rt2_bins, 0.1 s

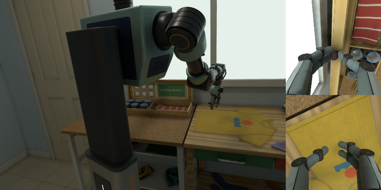R 628 -90 113, 6 13 -99, 100 -1 6, 22, tips 0 -20 145, 12 19 147, -12 19 147. L 711 385 245, 27 9 -96, -91 -31 -28, 12, tips 0 18 145, 12 -9 146, -12 -13 146. Base. Camera -501 -567 599, 70 65 -30, 65 -75 -10

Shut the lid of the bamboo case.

0 128 128 128 128 128 128 212 128 128 128 128 128 128 128 128 128 123 126 129 128 128 128 255 128 128 128 128 128 128 128 128 128 128 128 128
